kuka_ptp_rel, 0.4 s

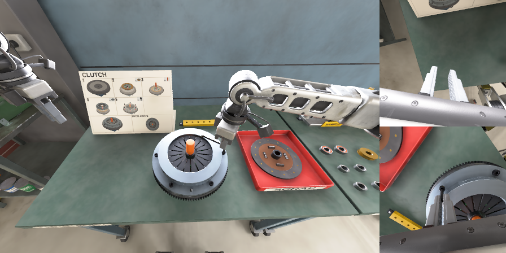R joints 83 39 -85 115 -96 92 -162, 383 -116 147, 1 1 -100, -85 53 0, 5. L joints 85 73 -71 95 -90 105 1, 420 419 233, 0 0 -100, -34 -94 1, 24. Torso joints 469. Base. Head 0 45. Camera 121 0 495, 71 0 -71, 0 -100 0

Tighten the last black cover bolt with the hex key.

R: PTP_REL {A1 -0.68, A2 0.20, A3 -0.14, A4 -0.19, A5 -0.58, A6 -0.59, A7 3.21}
R: GRIP(0.0)
L: PTP_REL {A1 0.00, A2 -0.14, A3 -0.02, A4 -0.16, A5 -0.05, A6 0.02, A7 -0.03}
